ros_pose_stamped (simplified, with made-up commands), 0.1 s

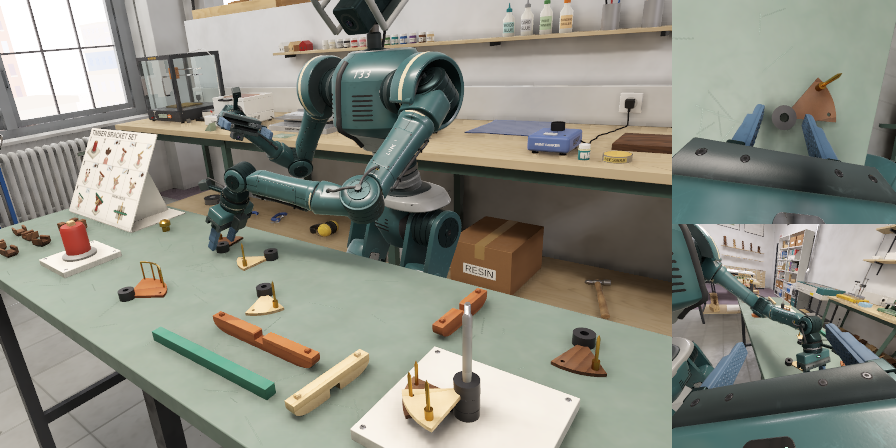R 325 -194 275, 17 98 -7, 92 -13 36, 110. L 490 -94 30, 17 -49 -86, -94 -34 0, 54. Base. Camera 901 1071 498, -51 -78 -35, -82 57 -8
right_pose: {position: {x: 0.3245, y: -0.1941, z: 0.2753}, orientation: {x: -0.463, y: -0.567, z: -0.592, w: 0.336}}
right_gripper: {position: 0.1100}
left_pose: {position: {x: 0.4897, y: -0.0943, z: 0.0298}, orientation: {x: 0.790, y: -0.552, z: 0.218, w: 0.155}}
left_gripper: {position: 0.0539}
base: {forward: 0.0000, left: 0.0000, turn_left: 0.000}

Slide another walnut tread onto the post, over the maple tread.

right_pose: {position: {x: 0.3245, y: -0.1942, z: 0.2752}, orientation: {x: -0.463, y: -0.567, z: -0.592, w: 0.337}}
left_pose: {position: {x: 0.4906, y: -0.0993, z: 0.0218}, orientation: {x: 0.790, y: -0.552, z: 0.219, w: 0.155}}
base: {forward: -0.0001, left: 0.0002, turn_left: 0.000}
